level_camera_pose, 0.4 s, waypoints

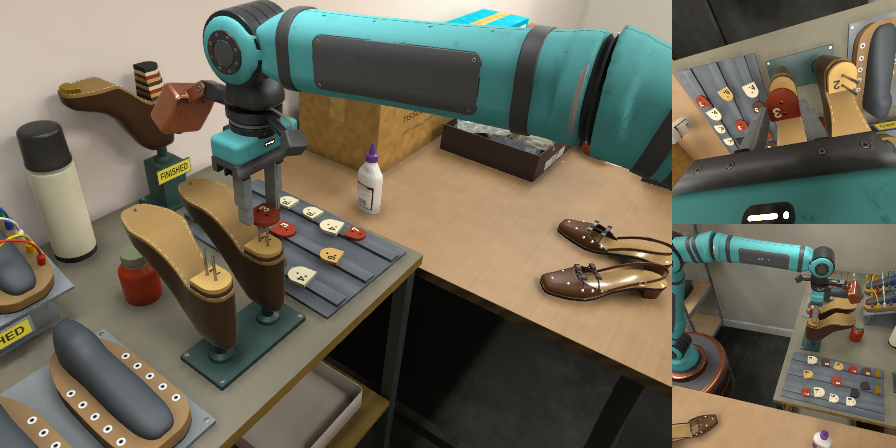R -92 404 616, 0 100 0, -61 0 -79, 41. Base. Camera 622, 2 57 82, 100 -3 0
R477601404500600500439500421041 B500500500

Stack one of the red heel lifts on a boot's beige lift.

R477610404500600499438500421033
